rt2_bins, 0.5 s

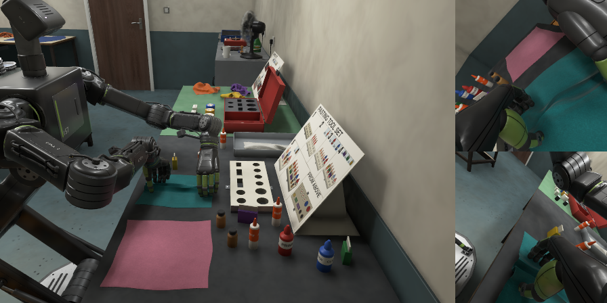R 338 12 15, 1 1 -100, 7 100 1, 48, tips 15 15 125, 21 77 125, 4 78 125, -13 76 122, -28 78 109. L 516 -9 15, 3 -1 -100, 7 100 -1, 50, tips 15 -14 124, 21 -79 125, 4 -79 125, -13 -76 121, -28 -78 109. Base. Camera 584 -950 620, 1 90 -44, 100 0 2

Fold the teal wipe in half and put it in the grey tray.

0 127 128 127 128 128 128 196 128 133 127 128 124 127 128 124 127 128 124 128 128 123 128 128 128 128 128 128 128 159 127 134 129 128 127 128 128 128 128 128 126 128 128 126 128 128 128 128
